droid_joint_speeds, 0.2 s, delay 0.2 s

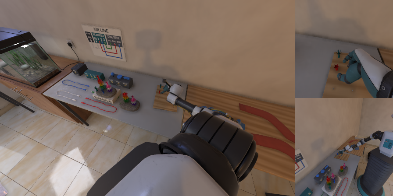R joints -15 49 91 11 -38 98, 430 -549 61, 48 22 -85, 42 -91 0, 26, tips 15 19 124, 15 75 125, 6 43 74, -10 41 66, -21 39 60. Torso joints 408. Base. Head -40 51. Camera 53 -55 705, 48 -40 -78, -64 -77 0

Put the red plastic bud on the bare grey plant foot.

[0.17, -0.16, -0.14, 0.00, 0.00, -0.20, 0.76, 0.000, 0.025, 0.000, 0.000, -0.025, 0.000, 0.000, 0.000, 0.000, 0.000, 0.000, 0.000, 0.000, 0.000, 0.000, 0.000, 0.000, 0.000, 0.00, 0.00, 0.00]
